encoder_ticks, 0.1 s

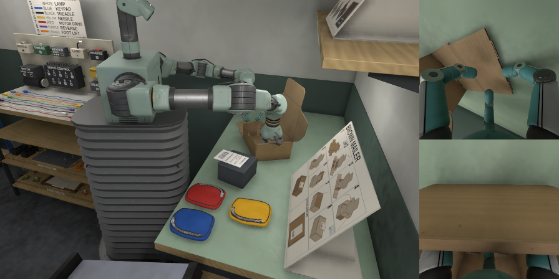R joints 93 7 -117 68 -95 73 58, 579 -8 3, 2 8 -100, -93 37 1, 20, tips 0 -19 133, 15 8 132, -15 9 133. L joints 64 54 -68 88 -110 85 107, 540 280 19, 11 -43 -90, -21 87 -44, 48, tips 0 33 135, 27 -16 133, -27 -16 133. Torso joints 309. Base. Camera 304 -1028 645, 1 87 -49, 100 -1 1
3110,2123,718,2816,971,2879,2710,20,0,-19,133,15,8,132,-15,9,133,2782,2664,1270,3046,794,3015,3260,48,0,33,135,27,-16,133,-27,-16,133,309,0,0,2048

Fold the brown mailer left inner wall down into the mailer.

3101,2124,717,2815,969,2871,2711,27,0,-21,135,23,14,139,-16,9,133,2702,2695,1360,3013,953,2949,3157,46,0,30,133,27,-16,133,-27,-15,133,309,0,0,2048
